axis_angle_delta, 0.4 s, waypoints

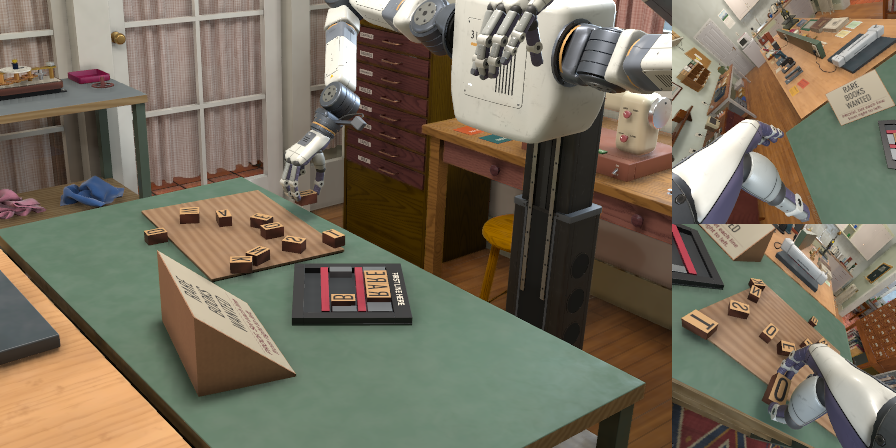R 326 -365 68, 0 0 -100, 100 -5 0, 40, tips 15 19 124, 24 73 125, 7 74 125, -10 41 59, -22 40 53. L 477 347 500, 0 0 -100, -100 0 0, 96, tips 15 12 123, 21 -106 124, 4 -106 125, -13 -107 122, -28 -104 102. Base. Camera 1408 1172 744, -56 -74 -37, -80 60 1

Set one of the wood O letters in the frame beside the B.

right position: 6.6 13.6 0.4; rotation: -0.01 0.00 -1.00 11.7; gripper: 2.5; thumb: 0.1 0.7 -0.2; index: -0.1 -0.3 -0.1; middle: 0.0 -0.3 -0.1; ring: 0.0 0.0 0.0; little: 0.0 0.0 0.0
left position: 0.0 0.0 0.0
